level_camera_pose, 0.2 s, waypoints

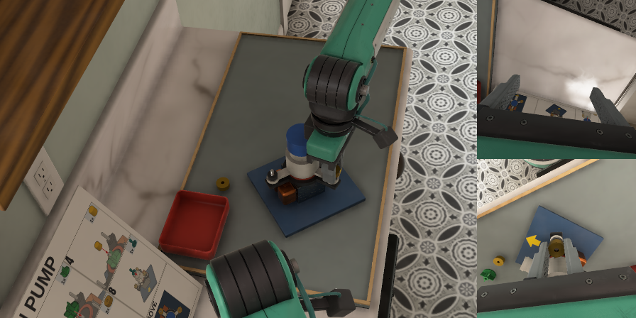R 73 867 650, 0 100 0, -46 0 -89, 23. L -46 770 287, 0 100 0, -11 0 -99, 110. Base. Camera 980, -8 78 62, 99 10 0
R518717412500600500454500411023 L489692322500600500489500401110 B500500500

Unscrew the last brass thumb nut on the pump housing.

R518717413501600500501500400000 L488692322500600500489500401110
